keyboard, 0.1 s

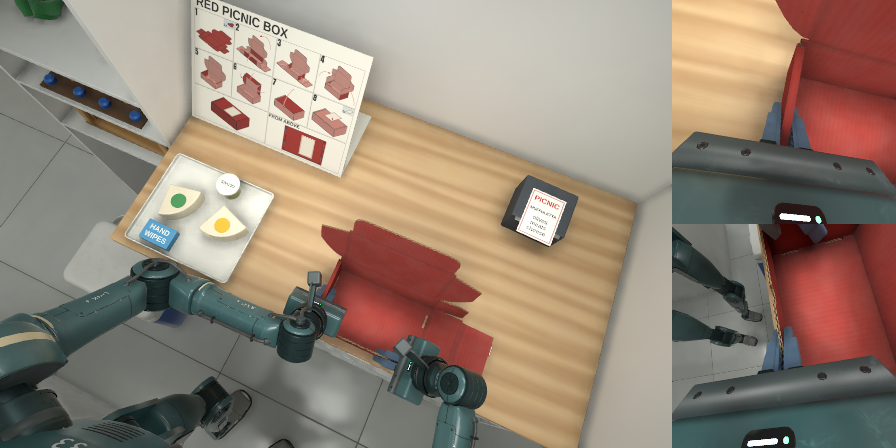R 92 928 48, -55 79 27, 42 -2 91, 3. L -19 936 181, 23 81 55, 91 2 -41, 10. Base. Camera 967, 0 94 34, 100 0 0

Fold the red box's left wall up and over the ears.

R> x3 L> f3 w1 i1 x10
